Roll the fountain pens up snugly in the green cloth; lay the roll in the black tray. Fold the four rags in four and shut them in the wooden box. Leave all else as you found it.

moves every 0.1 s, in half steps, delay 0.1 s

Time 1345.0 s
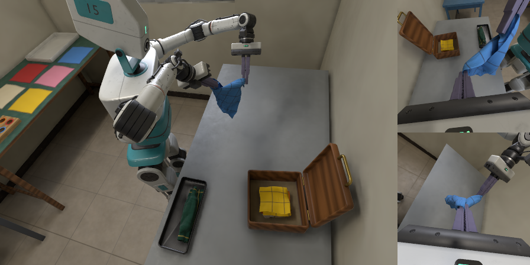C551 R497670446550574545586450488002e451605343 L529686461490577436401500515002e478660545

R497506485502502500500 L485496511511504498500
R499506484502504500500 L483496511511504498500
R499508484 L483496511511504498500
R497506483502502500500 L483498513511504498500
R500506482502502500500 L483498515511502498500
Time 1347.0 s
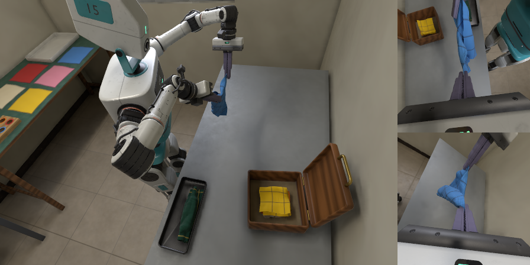C551 R499676430553572545585452478002e447619327 L510683471492594467403500524002e475649549

hold
hold
hold
hold
hold
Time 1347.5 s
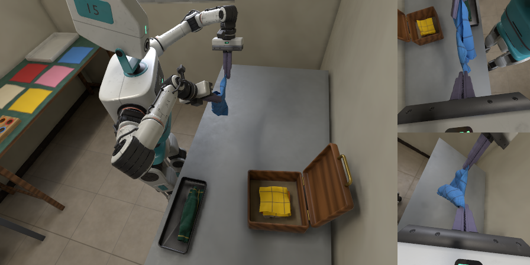C551 R499676430553572544585452478002e447619327 L510683471492594467403500525002e475649549

hold
hold
hold
hold
hold
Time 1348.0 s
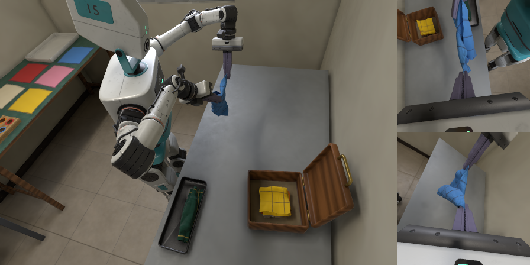C551 R499676430553572544585452478002e447619327 L510683471492594467403500525002e475649549

hold
hold
R503500503 L502500502
R507500506500500498500 L505500505
R509500508501500496500 L509500508502500500500
R510500510501498494500 L509500508
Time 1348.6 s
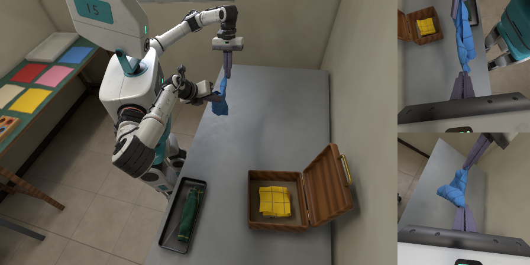C551 R500676431553572545585451478002e448619328 L510683472492594467403500525002e475649549

R514502511499498494500e507488514 L510500508502500498500
R517502514499500494500 L512502511
R521500519500500492500 L516502514502502498500
R521502519500498490500 L517502516504500499500
R523502519500498490500 L519502516504500499500
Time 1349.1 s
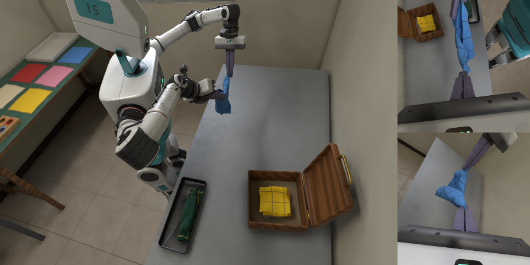C551 R504677435557569545582446479002e451616332 L514683475492595469403500525002e475649549

R524504521500498490500 L519502518504500499500
R525504526501498488500 L520502521504500499500
R525502526501498486500 L522502521504500499500e501488496
R524502523499498485500 L522502521504500499500
R524502523499498487500 L520502523504500499500
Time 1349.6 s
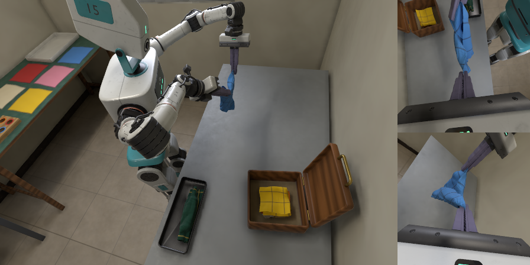C551 R511678441563562546576438480002e458614338 L519684480493596473403500525002e475648548

R523502525501498488500 L520504523504500499500
R522504523501500488500 L522504523504500499500
R518504520499500485500e524498530 L520504523504500499500
R518504522499498485500 L520502523505500497500
R518504522497498487500 L519502525505500497500
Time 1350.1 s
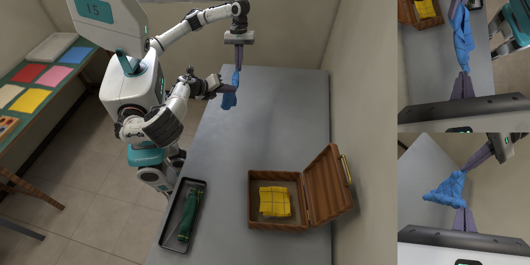C551 R517679447570555547568429482002e466614346 L525684486493597476403499525002e476647547

R518504520497498487500 L517504524504502499500
R516504520499498487500 L517504524504502499500
R514504519499498487500 L517504524504500499500
R516504520497498487500 L518504522504500499500
R516504520497498487500 L517504524504500499500
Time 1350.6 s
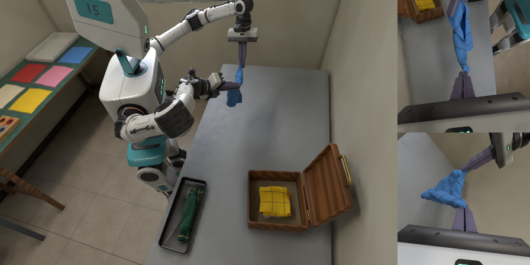C551 R521680453575547547559421484002e472616354 L529685493495598480403500525002e476647547

R514504519499498487500 L517504524505500497500
R514504519499498487500 L517504524505500497500
R514504519497498487500 L517504526504500499500
R512506519497498487500 L517506526504500499500
R512506519499500487500e518508530 L517506526506500499500
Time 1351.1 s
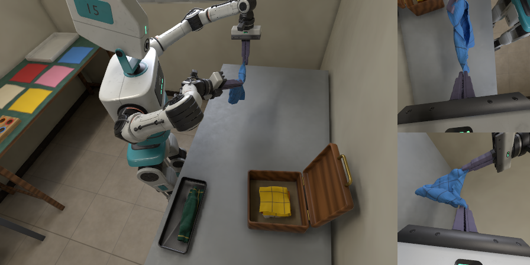C551 R525681459579539548550414487002e478619361 L534687500496599484403500525002e476647546

R510504519499498487500e516506530 L515506526506500499500
R511504517497498487500 L513506525504500499500
R509504514499498487500 L513506525505500497500
R507504516498498489500 L513506523
R505504513498500491500 L512504519502500498500
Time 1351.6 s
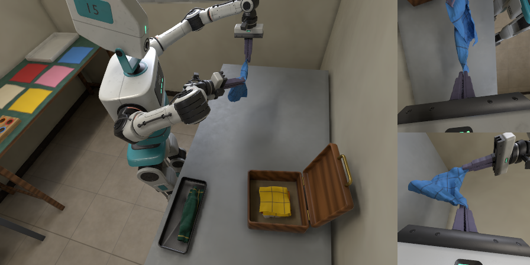C551 R528683464582530548539409490002e483622369 L538688507497599489403500525002e476646546

R506504511498500491500 L511504517504500499500
R504504509500498492500 L509504516
R503502507499498494500 L505502513
R503500507499500496500 L506502511502500500500
R503502507499500496500 L504502509
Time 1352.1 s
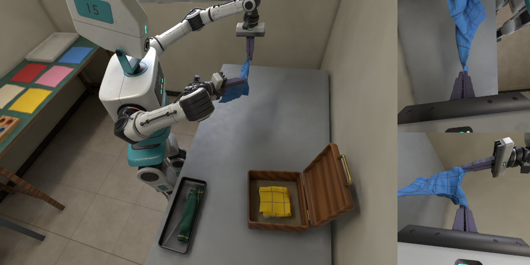C551 R529684467584524549532406491002e485625373 L541689512498600491403500525002e476646546

L503502505
L502502502
R500500500
hold
hold
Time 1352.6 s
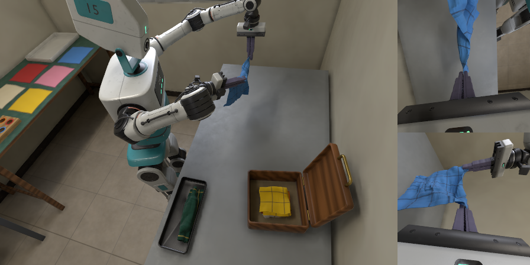C551 R530684468584523549531405491002e486625375 L541690513498600492403500525002e477646545

hold
hold
hold
hold
hold
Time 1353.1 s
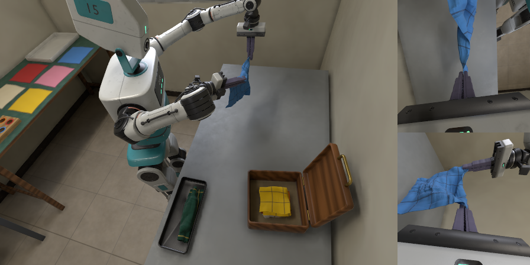C551 R530684468584523549531405491002e486625375 L541690513498600492403500525002e477646545

hold
hold
hold
hold
hold
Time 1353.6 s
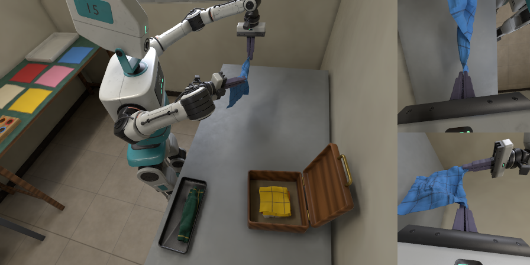C551 R530684468584523549531405491002e486625375 L541690513498600492403500525002e477646545

hold
hold
hold
hold
hold
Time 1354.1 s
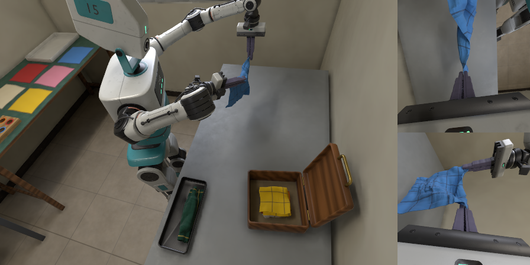C551 R530684468584523549531405491002e486625375 L541690513498600492403500525002e477646545

hold
hold
hold
hold
hold
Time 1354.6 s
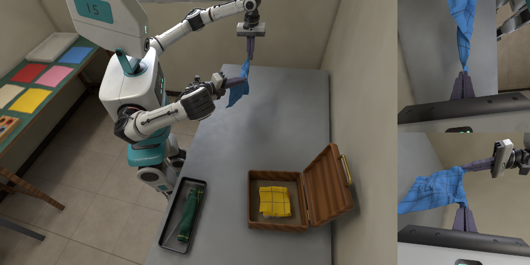C551 R530684468584523549531405491002e486625375 L541690513498600492403500525002e477646545

hold
hold
R497502497 L498500502504500499500
R495504495500498500500 L492502500507500497500
R491504492 L488504498504498499500
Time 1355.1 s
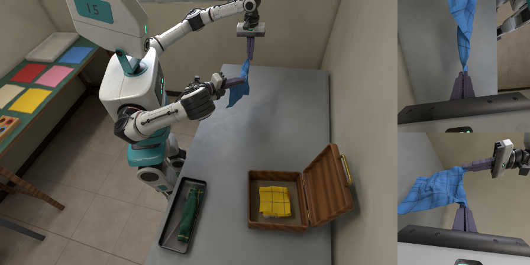C551 R529684468584523549531405492002e486625375 L541690514498600494403500525002e477646545

R490506492500496500500 L485508495502496500500
R488508491500496500500 L481510494500496502500e491502514
R486510489500496500500 L479510493500496502500e491500514
R484512486500494500500 L477510493500496502500
R484514486500494502500 L475512493500494502500
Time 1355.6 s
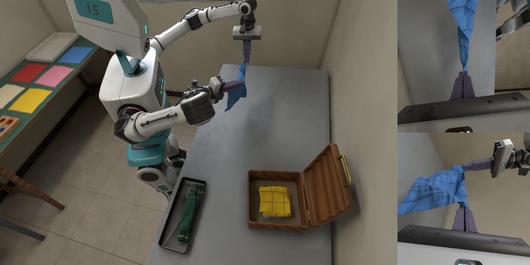C551 R526686465582523552531405493002e486627371 L536692512498600495402499521002e474647549

R483516486500494502500e497502483 L473516492500494502500
R480518488500494502500 L471518494502494502500
R480520490502494502500 L469520493501494504500
R480522490502492502500 L467524493499494504500
R481524492499492504500 L468524497499494504500
